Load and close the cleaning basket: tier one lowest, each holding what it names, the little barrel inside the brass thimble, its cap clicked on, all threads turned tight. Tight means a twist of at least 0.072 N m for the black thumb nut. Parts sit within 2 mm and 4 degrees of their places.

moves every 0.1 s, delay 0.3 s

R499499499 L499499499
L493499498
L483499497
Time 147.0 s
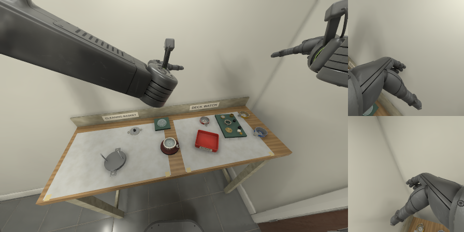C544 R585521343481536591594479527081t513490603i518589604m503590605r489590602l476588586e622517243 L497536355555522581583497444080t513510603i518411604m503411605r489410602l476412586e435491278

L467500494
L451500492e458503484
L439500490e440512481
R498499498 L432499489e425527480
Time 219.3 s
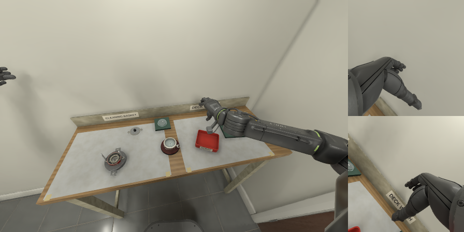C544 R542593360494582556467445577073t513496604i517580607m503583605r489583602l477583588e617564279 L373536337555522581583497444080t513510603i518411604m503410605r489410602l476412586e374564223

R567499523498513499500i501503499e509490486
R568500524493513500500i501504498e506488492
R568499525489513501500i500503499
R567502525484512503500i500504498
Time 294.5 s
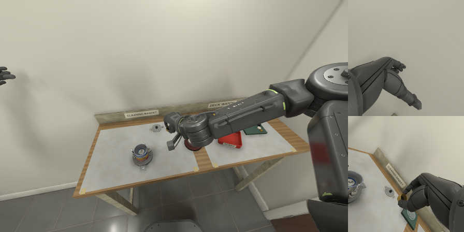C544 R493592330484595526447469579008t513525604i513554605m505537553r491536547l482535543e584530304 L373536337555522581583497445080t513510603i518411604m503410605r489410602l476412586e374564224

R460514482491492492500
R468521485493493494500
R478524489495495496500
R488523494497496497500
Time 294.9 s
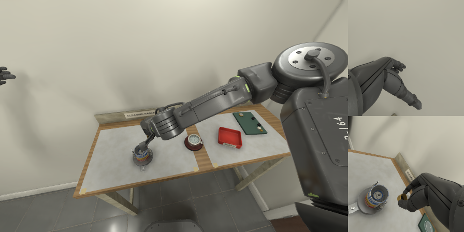C544 R474594321493599508433490573008t513525604i513554605m505537553r491536547l482535543e563524307 L373536337555522581583497445080t513510603i518411604m503410605r489410602l476412586e374564224

R496517497
Rt500507498i500492498
R501504499t500504499i500495499m500500501l500500501
R501500499m500500502r500499501l500499502
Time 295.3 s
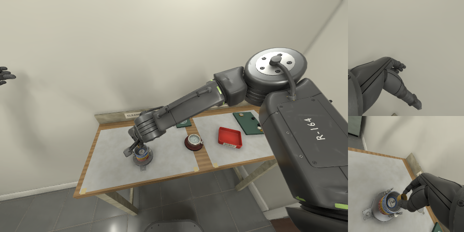C544 R466602317500600501428499569008t513525604i513554605m505537553r491536547l482535543e552527309 L373536337555522581583497445080t513510603i518411604m503410605r489410602l476412586e374564224

Rt500504499r500499502
R501499499m500500502
hold
hold
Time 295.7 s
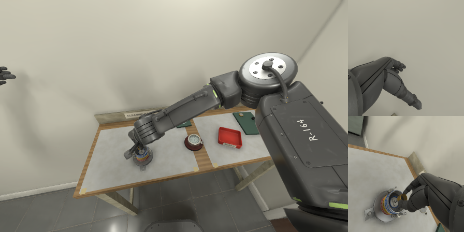C544 R465604317500600500427500568009t513524604i513554606m505537553r492536547l481535543e551529310 L373536337555522581583497444080t513510603i518411604m503410605r489410602l476412586e374564224

hold
hold
R502499499
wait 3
R501500499
R501501498
R500503497499500500500
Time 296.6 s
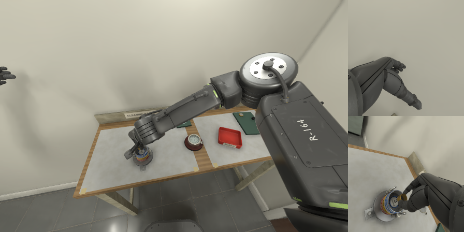C544 R465604317500600500427500568009t513524604i513554606m505537555r492535549l481534545e551529310 L373536337555522581583497444080t513510603i518411604m503410605r489410602l476412586e374564224

R500505497
R500506497
R501506498
R501506499
R501506499
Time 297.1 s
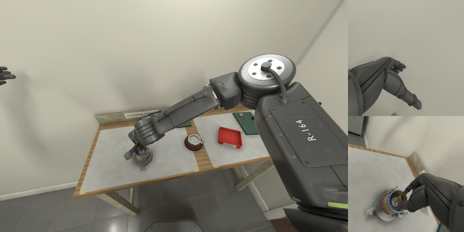C544 R465605316500600500427501568009t513524604i513554606m505537555r492535549l481534545e551530310 L373536337555522581583497444080t513510603i518411604m503410605r489410602l476412586e374564224

R501506499
R501506499
R501506499e496501500
R501506499e496501500
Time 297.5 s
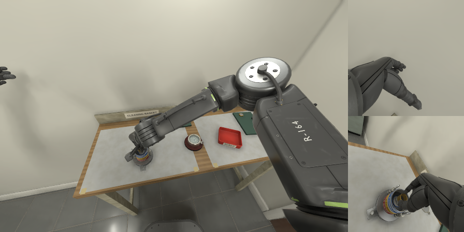C544 R465608316500600499427501568009t513524604i513554606m505537555r492535549l481534545e551531310 L373536337555522581583497444080t513510603i518411604m503410605r489410602l476412586e374564224

R501505499e498504501
R501505499e498504501
R501506499
R501506499
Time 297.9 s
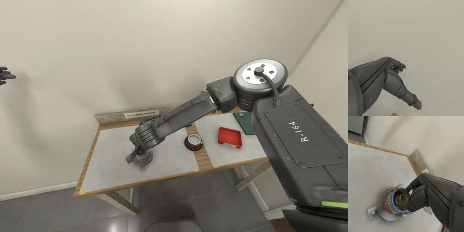C544 R465610316500600499427501568009t513524604i513554606m505537555r492535549l481534545e550532310 L373536337555522581583497444080t513510603i518411604m503410605r489410602l476412586e374564224

R501506499t499504499i501494498m500500501r500500501l501500501
R501499499
Rt499506499i501494498l501500500
Rr500500499
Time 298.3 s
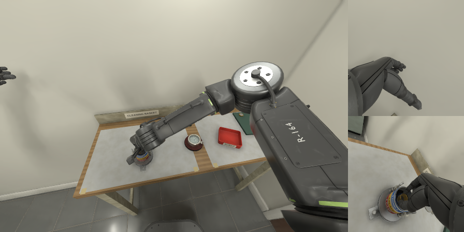C544 R465612316500600499427501568009t513524604i513554605m505537555r492535549l481534545e549534311 L373536337555522581583497444080t513510603i518411604m503410605r489410602l476412586e374564224

Rm500500499
hold
hold
Ri501495499
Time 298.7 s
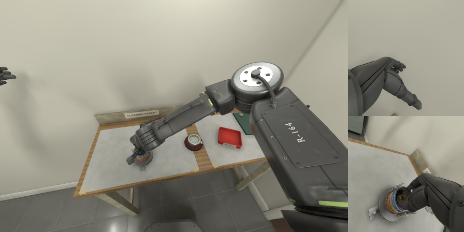C544 R465612316500600499427501568009t512523604i513553605m505537556r492535550l482534545e550534311 L373536337555522581583497444080t513510603i518411604m503410605r489410602l476412586e374564224

Rt500503499i500498499
Rt500499500i499500500
Ri500501500
Rt500498500i500502500
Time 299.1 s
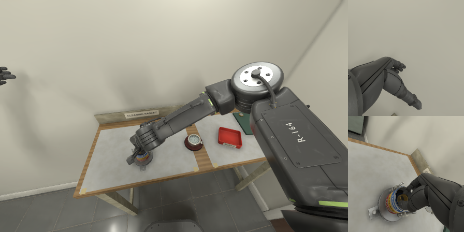C544 R465612316500600499427501568009t512523605i513553605m506537555r492535549l482534545e550534311 L373536337555522581583497444080t513510603i518411604m503410605r489410602l476412586e374564224

Rt500498500i500502500
Rt500497500i500504500
Rt500496500
Rt500496500i500504500
